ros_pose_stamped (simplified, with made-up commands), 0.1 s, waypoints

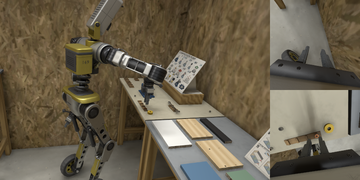R 290 -311 862, 0 0 -100, -51 -86 0, 25. L 20 360 420, -22 40 -89, 83 56 4, 40. Base. Camera -707 -1142 1448, 67 64 -36, 72 -69 11
right_pose: {position: {x: 0.2900, y: -0.3105, z: 0.8623}, orientation: {x: -0.965, y: 0.262, z: -0.001, w: 0.000}}
right_gripper: {position: 0.0251}
left_pose: {position: {x: 0.0196, y: 0.3597, z: 0.4204}, orientation: {x: -0.450, y: -0.861, z: -0.129, w: 0.197}}
left_gripper: {position: 0.0397}
base: {forward: 0.0000, left: 0.0000, turn_left: 0.000}

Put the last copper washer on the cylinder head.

right_pose: {position: {x: 0.2850, y: -0.3141, z: 0.8569}, orientation: {x: -0.966, y: 0.260, z: -0.001, w: 0.000}}
left_pose: {position: {x: 0.0197, y: 0.3595, z: 0.4203}, orientation: {x: -0.450, y: -0.861, z: -0.129, w: 0.197}}
